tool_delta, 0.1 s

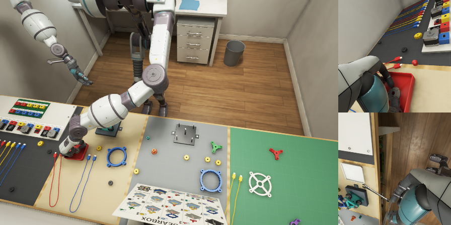R -573 851 774, 80 5 -60, -4 100 4, 22, tips 21 37 154, 30 79 154, 6 79 154. L -580 974 343, 1 100 1, 83 -1 56, 16, tips 24 -32 134, 26 -82 135, 9 -55 80. Base. Camera 984, -4 85 52, 100 4 0

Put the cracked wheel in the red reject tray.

R500500500500500500501t500500500i500500500 L500500480500500500502t500502500i500498500m500500501 B500500500
